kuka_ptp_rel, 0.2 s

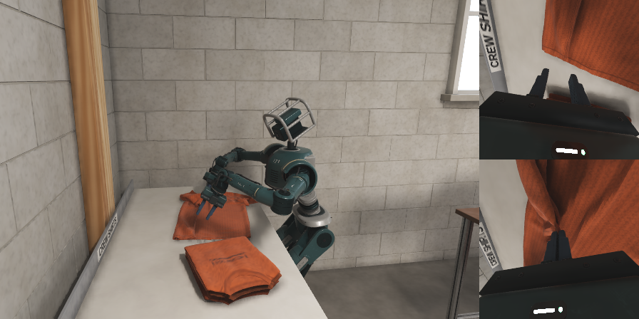R joints 80 53 -80 121 63 -77 131, 478 -168 871, 46 13 -88, -76 -45 -47, 2. L joints 84 63 -75 115 69 -79 -42, 511 271 925, 51 -4 -86, -86 6 -51, 40. Torso joints 288. Base. Camera 555 1727 1527, -14 -96 -23, -99 14 0

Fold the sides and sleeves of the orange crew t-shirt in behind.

R: PTP_REL {A1 -0.05, A2 0.12, A3 -0.02, A4 0.11, A5 -0.12, A6 0.10, A7 -0.20}
R: GRIP(1.6)
